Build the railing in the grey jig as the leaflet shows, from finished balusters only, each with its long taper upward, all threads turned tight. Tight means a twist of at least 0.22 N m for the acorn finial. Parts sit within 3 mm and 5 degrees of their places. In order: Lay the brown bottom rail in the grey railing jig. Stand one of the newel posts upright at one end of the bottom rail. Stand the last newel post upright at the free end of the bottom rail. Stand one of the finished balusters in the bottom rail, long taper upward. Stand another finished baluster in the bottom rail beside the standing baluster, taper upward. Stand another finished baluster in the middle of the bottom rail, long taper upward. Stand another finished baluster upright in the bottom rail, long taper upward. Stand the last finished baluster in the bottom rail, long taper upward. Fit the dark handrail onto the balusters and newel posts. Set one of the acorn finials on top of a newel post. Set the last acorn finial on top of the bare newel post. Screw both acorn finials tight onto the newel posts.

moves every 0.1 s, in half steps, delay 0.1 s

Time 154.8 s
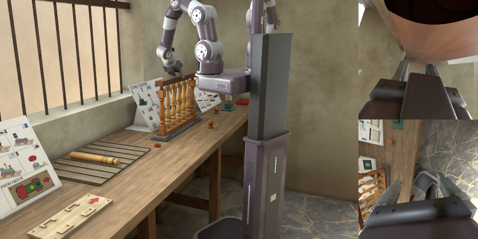C515 R626547744483596520598519491094e606447689 L500563719533564569410499544046e502465656

L502510498
L500512498
L500514498
L500514498
L502510498
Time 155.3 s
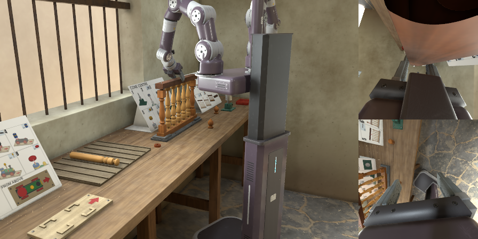C515 R626547744483596520598519491094e606447689 L500567719533564569410500544046e501467657

L502504496
hold
L500498498498500500500
hold
hold
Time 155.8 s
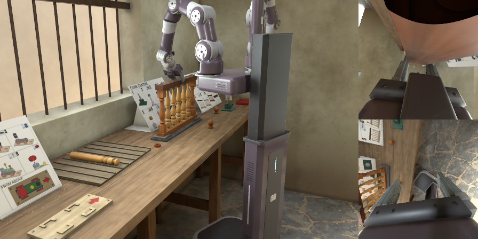C515 R626547744483596520598519491094e606447689 L500568719534563570410500544046e500468658

L500500498498500500520
hold
hold
hold
L502498498
L502490498
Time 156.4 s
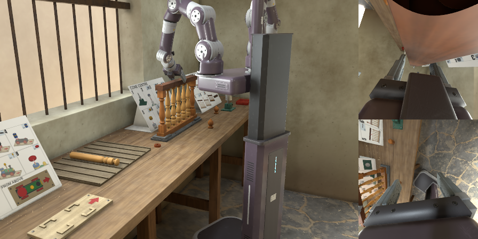C515 R626547744483596520598519491094e606447689 L500568719534564569410500544066e500468658

L502482498
L504472500500504504500
L508464499501508508500
L518464498501516514500
L530470499502526522500
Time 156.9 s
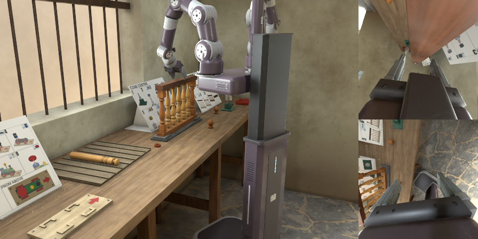C515 R626547744483597520598519491094e606447689 L501562719534565568411497546066e503464656

L540480498501536528500
L544492498501544534500
L548502497499548534500
L550512495497550532500
L550524495495552531500
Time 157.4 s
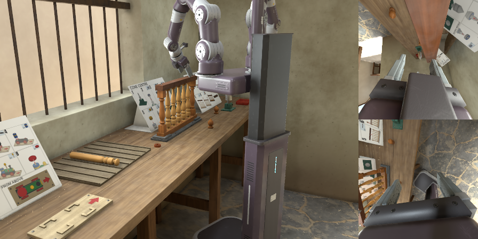C515 R626547744483596520598519491094e606447689 L512558718536574557437475573066e513458654

L550534495491552529500
L546542495491552527500
L542550496490552525497
L540558496488552525500
L536562498490550523497
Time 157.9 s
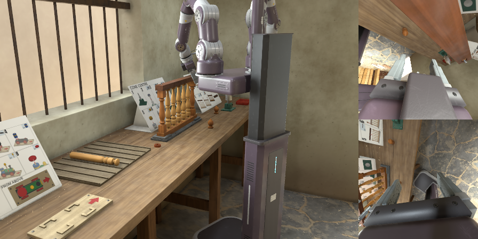C515 R626547744483596520598519491094e606447689 L525569717536588532489470595064e518461664

L534564503492550521500
L532566501494550523500
L530566501496548522500
L530566503498548520500
L528566503498550518500
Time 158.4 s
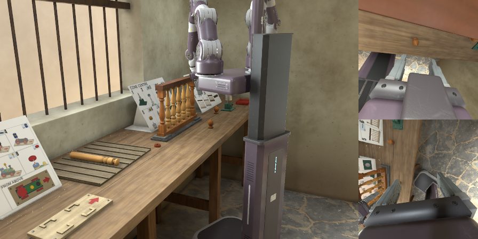C515 R626547744483596520598519491094e606447689 L535588718524597509541481589061e525472680

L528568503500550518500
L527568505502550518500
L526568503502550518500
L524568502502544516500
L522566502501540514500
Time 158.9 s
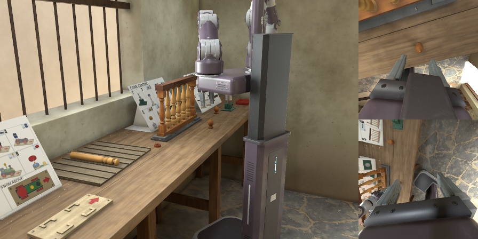C515 R627547744483596520598519491094e606447689 L543608719508600500580493559061e537487692

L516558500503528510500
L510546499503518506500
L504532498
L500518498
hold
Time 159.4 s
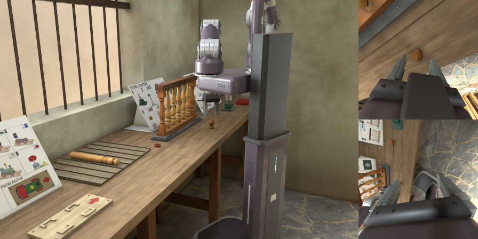C515 R627547744483596520598519491094e606447688 L547623720500600500592500538061e544500697

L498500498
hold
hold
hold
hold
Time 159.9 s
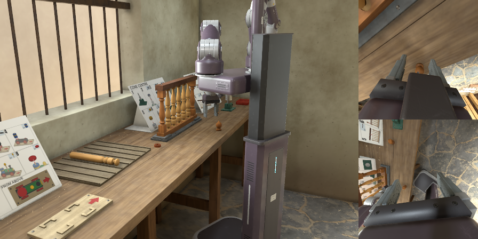C515 R627547744483596520598519491094e606447688 L547624720500600500592500539061e544501697

hold
L505498491
L512498483
L523498470
L532498459
L538498454
L536498456
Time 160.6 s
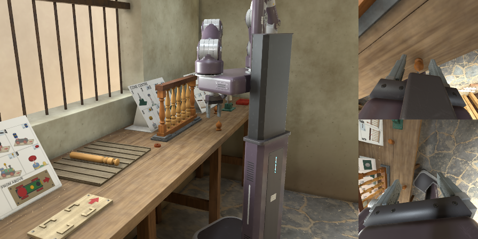C515 R626547744483597520598519491094e606447689 L552624714500600500592500539061e548499696

L525498467
L516498478
L507498489
hold
hold
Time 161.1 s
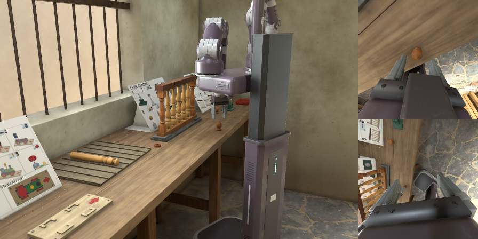C515 R627547744483596520598519491094e606447688 L558623707500600501592500539061e554498693

hold
hold
hold
L498504498
L498510496
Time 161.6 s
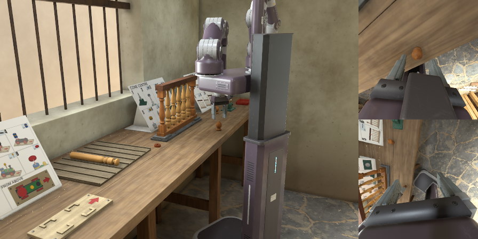C515 R627547744483596520598519491094e606447688 L558624707500600500592500539061e554498693

L498516496
L498524496
L498536496
L500542498500500500493
L500540498
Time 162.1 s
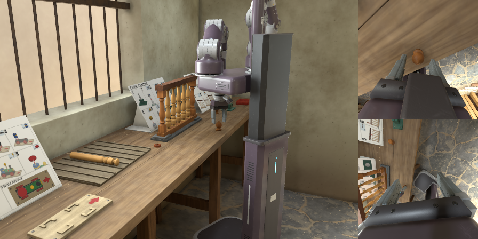C515 R627547744483596520598519491094e606447688 L558631706500600500592500539060e554504694

L500536498500500500496
L498524498
L498512498
hold
hold
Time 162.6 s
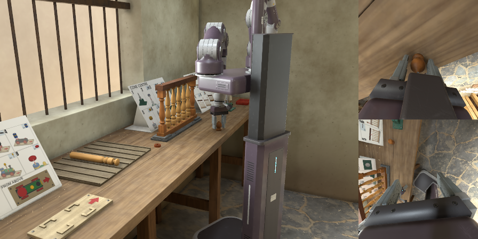C515 R627547744483596520598519491094e606447688 L558638706499600500592501539050e554512696

hold
L500498498502500500460
L500498498502500500460
Re500502502 L500498498500500500460e503500508
L500498500500500500490
L498500500500500500490
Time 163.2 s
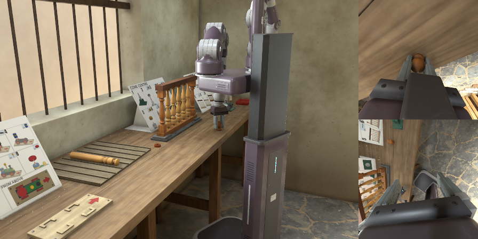C515 R627547744483596520598519491094e606447688 L558638706500600500592500539033e555512696

L498500500500500500490
hold
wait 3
R492504505500494500500 L500492498
R485514514498484498500 L498482496
R473528527498470498500 L487468495498494500500
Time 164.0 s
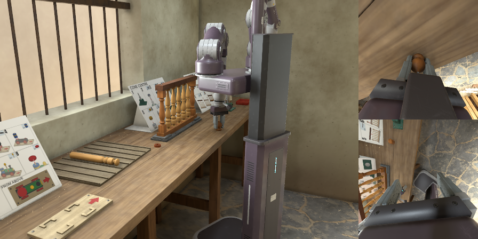C515 R626548745483597520598519493094e607447689 L558638706500600500592500539033e555512696

R462538538498458498500 L473456491496486500500
R452548547498450496500 L450446483490474501500
R445556554498444496500 L429440475486464501500
R441560556498442496500 L416436466484456502500
R442560558500440496493 L409432457484450504500
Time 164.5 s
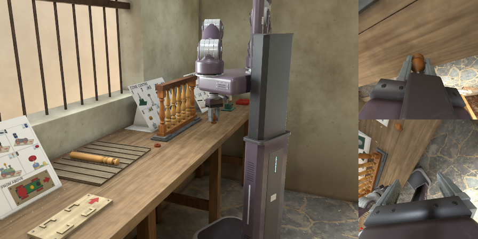C515 R616560756480598508593517532094e612451707 L548625703500600494584503555033e545499696

R443560556502440496500 L415426452486450501500
R445560556504442496492 L423420449488454499500
R447558558504442498500 L432414444492458499500
R446560560504440498492 L435412438494458499500
R445560558506442497500 L441416434496460498500
